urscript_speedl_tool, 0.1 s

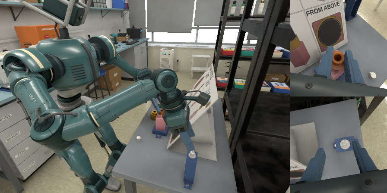R 131 342 365, 41 90 -13, -28 -1 -96, 50. L 64 378 598, 35 55 -76, -91 1 -41, 21. Base. Camera 499, -1 46 89, 100 3 0

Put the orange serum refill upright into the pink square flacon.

speedl(in_tool([0.000, 0.000, 0.000, 0.00, 0.00, 0.00]), a=5) # right
rq_move(139) # right
speedl(in_tool([0.000, 0.000, 0.000, 0.00, 0.00, 0.00]), a=5) # left
rq_move(254) # left
set_base([0.000, 0.000, 0.00])
